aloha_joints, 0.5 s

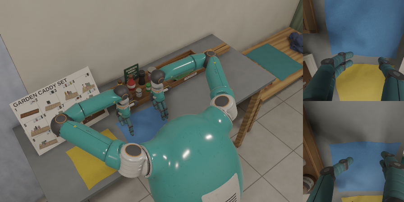R joints 101 57 -68 123 -88 91 88, 395 -99 895, 0 0 -100, -100 -1 0, 66, tips 0 -9 146, 12 74 147, -12 74 147. L joints 106 59 -74 123 -86 87 -93, 398 99 896, 0 0 -100, -100 0 0, 62, tips 0 71 146, 12 -8 146, -12 -8 146. Torso joints 414. Base. Camera -435 474 2074, 56 -36 -74, -55 -84 0
[1.846, 1.022, -1.287, 2.142, -1.507, 1.512, -1.615, 0.49, 0.000, 0.071, 0.146, 0.012, -0.008, 0.146, -0.012, -0.008, 0.146, 1.767, 1.002, -1.194, 2.149, -1.535, 1.582, 1.530, 0.52, 0.000, -0.009, 0.146, 0.012, 0.074, 0.147, -0.012, 0.074, 0.147, 0.414, 0.000, 0.000, 0.000]

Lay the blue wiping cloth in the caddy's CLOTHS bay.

[1.828, 1.016, -1.298, 2.147, -1.540, 1.496, -1.608, 0.53, 0.000, 0.076, 0.144, 0.012, -0.008, 0.146, -0.012, -0.008, 0.146, 1.747, 1.003, -1.205, 2.148, -1.559, 1.570, 1.522, 0.52, 0.000, -0.010, 0.146, 0.012, 0.074, 0.147, -0.012, 0.074, 0.146, 0.414, 0.000, 0.000, 0.000]
